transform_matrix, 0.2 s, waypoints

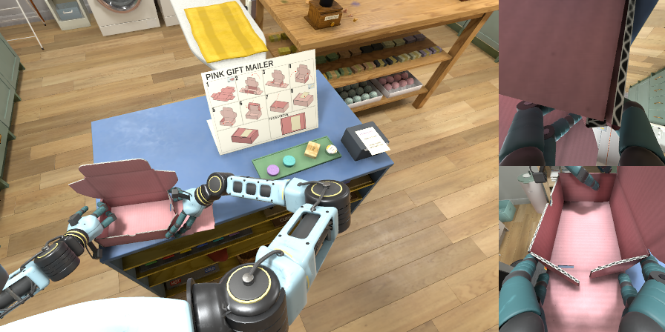R 422 -87 828, 6 76 -65, 100 -8 0, 112, tips 18 -68 130, 19 83 121, -19 64 132, -19 -60 134. L 480 117 861, 81 -18 -56, 5 97 -24, 20, tips 18 21 131, 19 -15 126, -19 -5 128, -19 44 132. Base. Camera 26 -212 1627, 53 -17 -83, -27 -96 2
right matrix: 0.048 0.997 0.059 0.422 0.650 -0.076 0.757 -0.087 0.759 0.002 -0.651 0.828; gripper: 0.112; thumb: 0.018 -0.068 0.130; index: 0.019 0.083 0.121; middle: -0.019 0.064 0.132; ring: -0.019 -0.060 0.134
left matrix: -0.582 0.047 0.811 0.480 -0.169 0.969 -0.178 0.117 -0.795 -0.241 -0.557 0.861; gripper: 0.020; thumb: 0.018 0.021 0.131; index: 0.019 -0.015 0.126; middle: -0.019 -0.005 0.128; ring: -0.019 0.044 0.132
base: 0.000 0.000 0.000

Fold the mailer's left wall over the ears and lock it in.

right matrix: 0.045 0.997 0.056 0.422 0.654 -0.072 0.753 -0.087 0.756 0.003 -0.655 0.823; thumb: 0.018 -0.064 0.132; index: 0.019 0.079 0.123; ring: -0.019 -0.065 0.132
left matrix: -0.604 0.036 0.796 0.481 -0.168 0.971 -0.171 0.118 -0.779 -0.237 -0.580 0.848; gripper: 0.026; thumb: 0.018 0.026 0.131; index: 0.019 -0.014 0.126; middle: -0.019 0.002 0.127; ring: -0.019 0.044 0.131
